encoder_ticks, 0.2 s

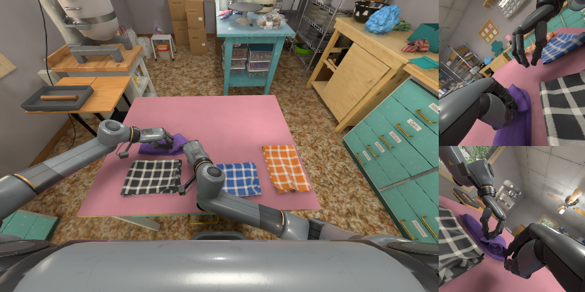R joints 13 18 -67 111 -38 -55 61, 451 121 183, 48 22 -85, 76 38 53, 6, tips 17 35 123, 25 58 125, 6 58 125, -14 59 121. L joints 17 71 -41 90 -50 43 97, 514 238 144, 10 -25 -96, -42 87 -27, 0, tips 16 -46 120, 24 -56 123, 6 -56 123, -13 -53 121. Torso joints 634. Base. Head 0 54. Camera 123 0 695, 58 0 -81, 0 -100 0
2190,2253,1290,3314,1615,1418,2747,6,17,35,123,25,58,125,6,58,125,-14,59,121,2237,2856,1586,3067,1484,2538,3147,0,16,-46,120,24,-56,123,6,-56,123,-13,-53,121,634,0,0,2048,2047,2666

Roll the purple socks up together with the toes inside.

2190,2253,1291,3314,1615,1419,2747,7,17,35,123,24,58,125,6,58,125,-14,59,121,2264,2870,1565,3072,1461,2542,3181,0,20,-62,113,23,-44,119,6,-50,121,-13,-53,121,634,0,0,2048,2047,2664
